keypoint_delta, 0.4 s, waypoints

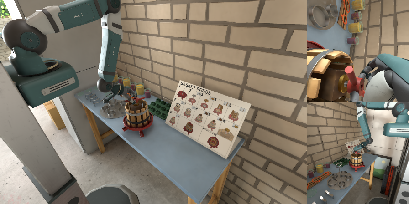R -135 515 809, 64 77 -5, 7 0 100, 15, tips 17 26 107, 17 67 108, 6 44 63. Base. Camera 1535, -4 55 84, 100 7 0

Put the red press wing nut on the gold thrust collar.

R501493501499500493500500505t499495500i499505500m500500500 B500500500
